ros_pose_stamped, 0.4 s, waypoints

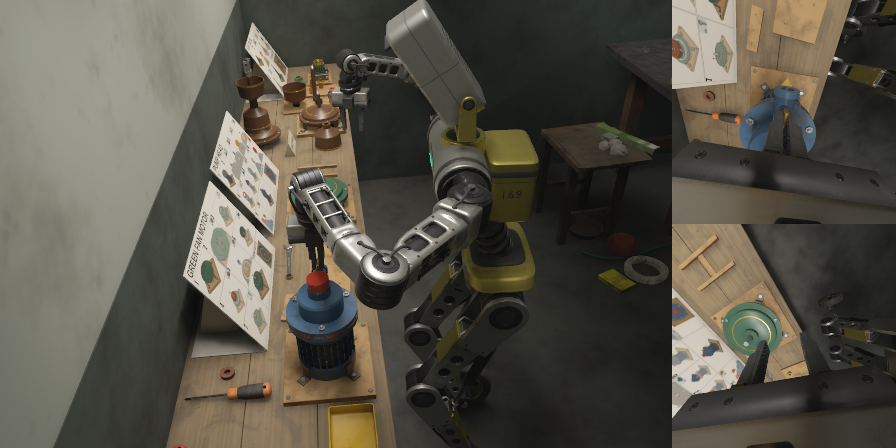R 329 -419 282, 0 0 -100, -98 19 0, 44. L 379 223 252, 0 0 -100, -100 -5 0, 5. Base. Camera 195 1229 1064, 11 -81 -57, -99 -8 -8
right_pose: {position: {x: 0.3293, y: -0.4194, z: 0.2817}, orientation: {x: 0.636, y: -0.771, z: -0.001, w: 0.000}}
right_gripper: {position: 0.0436}
left_pose: {position: {x: 0.3788, y: 0.2228, z: 0.2519}, orientation: {x: 0.726, y: -0.688, z: 0.000, w: 0.000}}
left_gripper: {position: 0.0048}
base: {forward: 0.0000, left: 0.0000, turn_left: 0.000}

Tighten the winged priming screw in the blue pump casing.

right_pose: {position: {x: 0.3292, y: -0.4192, z: 0.2819}, orientation: {x: 0.637, y: -0.771, z: -0.001, w: 0.000}}
left_pose: {position: {x: 0.3788, y: 0.2229, z: 0.2520}, orientation: {x: 0.529, y: -0.849, z: 0.001, w: 0.000}}
left_gripper: {position: 0.0000}
base: {forward: -0.0001, left: -0.0001, turn_left: 0.000}
